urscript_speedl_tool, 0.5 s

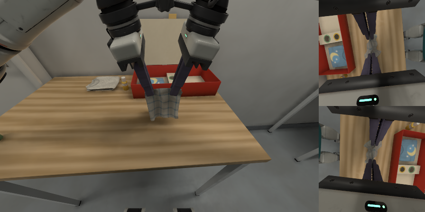R 47 194 283, -21 97 13, 0 -14 99, 3. L -31 194 282, 21 97 14, 7 13 -99, 3. Base. Head 0 43. Camera 1169, 0 68 73, 100 0 0

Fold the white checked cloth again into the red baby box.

speedl(in_tool([-0.002, 0.000, -0.001, 0.00, 0.00, 0.01]), a=5) # right
rq_move(255) # right
speedl(in_tool([0.002, 0.000, 0.000, 0.01, -0.01, 0.00]), a=5) # left
rq_move(255) # left
set_base([0.138, -0.012, -0.363])
set_head([0.00, 0.00])
